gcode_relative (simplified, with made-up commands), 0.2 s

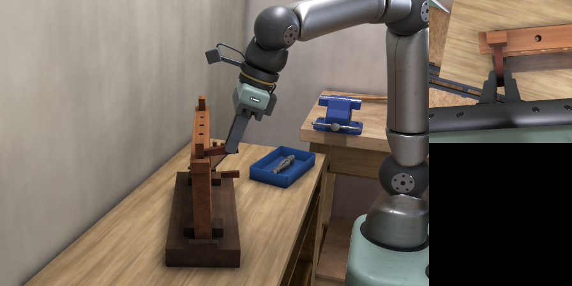R 371 342 247, 29 11 -95, 33 -94 0, 11. Base. Camera 135 1178 568, 29 -89 -34, -95 -31 2

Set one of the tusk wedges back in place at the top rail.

G91 G1 X-1.8 Y-0.8 Z-8.2 A2.9 B-8.7 C-0.4 S0.2
